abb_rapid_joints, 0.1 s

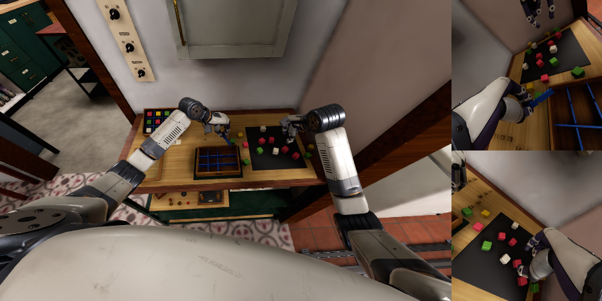R joints 32 19 -22 106 23 -90 15, 588 -155 154, 0 0 -100, 97 24 0, 21, tips 15 21 124, 16 72 125, 6 44 75, -10 40 66, -21 39 59. L joints 35 27 -32 92 55 -69 -21, 596 124 97, 5 -6 -100, -63 77 -8, 0, tips 15 -39 124, 24 -54 125, 7 -52 125, -10 -43 56, -22 -42 51. Torso joints 782. Base. Camera 121 14 643, 57 11 -81, 20 -98 0
T_ROB_R: MoveAbsJ [31.7,19.3,-22.5,105.6,23.4,-89.9,14.9], vmax, fine, tool0;
T_ROB_R: g_MoveTo 21.1;
T_ROB_R: Set_thumb [15.2,21.5,124.5];
T_ROB_R: Set_index [15.6,71.6,125.4];
T_ROB_R: Set_middle [6.1,43.6,74.6];
T_ROB_R: Set_ring [-10.0,40.1,66.4];
T_ROB_R: Set_little [-21.0,39.0,59.2];
T_ROB_L: MoveAbsJ [34.8,27.3,-32.0,91.6,54.9,-68.7,-20.8], vmax, fine, tool0;
T_ROB_L: g_MoveTo 0.0;
T_ROB_L: Set_thumb [14.9,-39.1,124.1];
T_ROB_L: Set_index [23.8,-53.7,125.5];
T_ROB_L: Set_middle [6.9,-52.2,125.5];
T_ROB_L: Set_ring [-10.0,-43.3,55.7];
T_ROB_L: Set_little [-21.8,-41.5,51.3];
Set_torso [782.0];
Set_base [0.0,0.0,0.0];

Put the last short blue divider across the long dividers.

T_ROB_R: g_MoveTo 21.0;
T_ROB_R: Set_index [15.5,71.4,125.4];
T_ROB_R: Set_middle [6.0,43.7,74.8];
T_ROB_R: Set_ring [-10.2,40.4,66.2];
T_ROB_R: Set_little [-20.6,39.0,59.1];
T_ROB_L: MoveAbsJ [32.3,29.0,-33.2,96.9,61.2,-70.5,-27.7], vmax, fine, tool0;
T_ROB_L: Set_thumb [15.8,-48.7,121.0];
T_ROB_L: Set_index [22.8,-49.8,124.0];
T_ROB_L: Set_middle [5.7,-47.4,123.3];
T_ROB_L: Set_ring [-10.1,-43.6,55.5];
T_ROB_L: Set_little [-21.3,-41.1,51.8];
